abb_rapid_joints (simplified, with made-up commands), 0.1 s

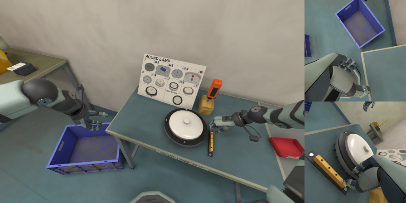R joints 143 37 -28 106 -36 -34 -91, 413 -346 911, 1 5 -100, 41 91 5, 5, tips 12 27 104, 13 52 106, 6 37 62, -8 34 55. L joints 130 54 61 118 69 -18 80, 457 202 1002, 28 -71 -65, 10 -65 75, 56, tips 13 -5 104, 17 -74 105, 3 -74 105, -11 -74 102. Torso joints 722. Base. Camera 134 -6 1455, 68 -4 -73, -7 -100 0
T_ROB_R: MoveAbsJ [142.7,36.9,-28.5,105.9,-36.3,-33.6,-91.4], v10, fine, tool0;
T_ROB_R: g_MoveTo 4.9;
T_ROB_R: Set_thumb [12.0,26.8,104.0];
T_ROB_R: Set_index [13.1,52.1,105.7];
T_ROB_R: Set_middle [5.6,36.7,62.1];
T_ROB_R: Set_ring [-8.2,33.9,55.1];
T_ROB_L: MoveAbsJ [129.9,53.5,60.5,118.0,68.6,-18.2,80.2], v10, fine, tool0;
T_ROB_L: g_MoveTo 55.9;
T_ROB_L: Set_thumb [12.7,-5.2,104.4];
T_ROB_L: Set_index [17.4,-73.7,105.1];
T_ROB_L: Set_middle [3.1,-73.6,105.2];
T_ROB_L: Set_ring [-10.5,-74.0,102.1];
Set_torso [721.6];
Set_base [0.0,0.0,0.0];

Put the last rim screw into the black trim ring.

T_ROB_R: MoveAbsJ [139.0,38.3,-27.0,104.3,-36.4,-32.2,-92.8], v150, fine, tool0;
T_ROB_R: g_MoveTo 5.2;
T_ROB_R: Set_thumb [12.2,27.1,104.2];
T_ROB_R: Set_index [13.1,52.2,105.7];
T_ROB_R: Set_middle [5.5,36.7,62.2];
T_ROB_R: Set_ring [-8.2,33.9,55.3];
T_ROB_L: MoveAbsJ [130.0,53.6,60.5,118.1,68.6,-18.2,80.2], v10, fine, tool0;
T_ROB_L: g_MoveTo 55.6;
T_ROB_L: Set_thumb [12.8,-5.1,104.4];
T_ROB_L: Set_index [18.3,-74.3,105.1];
T_ROB_L: Set_middle [3.0,-73.4,105.3];
T_ROB_L: Set_ring [-10.4,-73.7,102.1];
